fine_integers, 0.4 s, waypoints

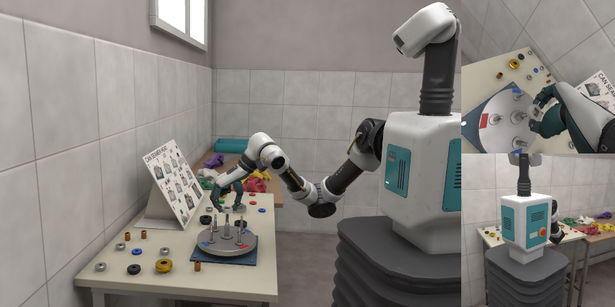R 417 -335 993, -1 -11 -99, 100 -4 -1, 30, tips 15 25 124, 24 70 125, 6 69 125, -10 43 56, -22 41 51. Base. Camera 570 702 1379, -15 -97 -20, -99 15 2
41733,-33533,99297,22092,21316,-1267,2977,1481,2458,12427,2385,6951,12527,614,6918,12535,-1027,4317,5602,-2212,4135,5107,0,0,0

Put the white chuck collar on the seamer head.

41772,-33528,96606,22086,21306,-1258,1422,1481,3258,12327,2326,6570,12442,613,6552,12438,-1074,4270,5641,-2179,4133,5110,2,5,1
